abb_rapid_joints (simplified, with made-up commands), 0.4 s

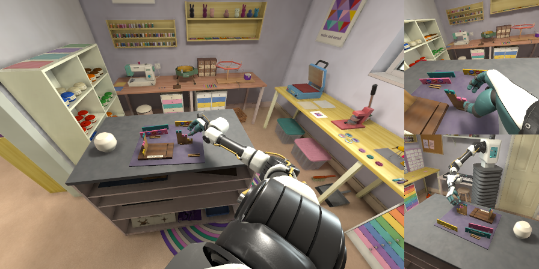R joints 0 52 89 43 -32 68, 522 -512 105, 56 44 -70, 66 -75 6, 29, tips 15 25 124, 24 69 125, 6 69 125, -10 40 66, -21 39 60. Torso joints 419. Base. Head -49 41. Camera 40 -56 655, 49 -57 -66, -76 -65 0
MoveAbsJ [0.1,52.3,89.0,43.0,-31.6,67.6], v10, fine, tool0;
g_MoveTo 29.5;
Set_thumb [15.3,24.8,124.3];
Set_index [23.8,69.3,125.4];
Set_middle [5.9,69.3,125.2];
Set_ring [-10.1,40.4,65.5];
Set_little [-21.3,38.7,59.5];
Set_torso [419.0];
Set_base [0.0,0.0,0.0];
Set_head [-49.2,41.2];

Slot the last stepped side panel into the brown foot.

MoveAbsJ [7.2,42.2,82.2,39.7,-33.1,59.2], v150, fine, tool0;
g_MoveTo 14.1;
Set_thumb [15.4,32.4,124.3];
Set_index [23.8,60.5,125.5];
Set_middle [5.9,60.4,125.2];
Set_ring [-10.2,40.3,65.4];
Set_little [-20.9,38.8,59.6];
Set_base [-0.1,0.1,0.0];
Set_head [-49.1,41.2];
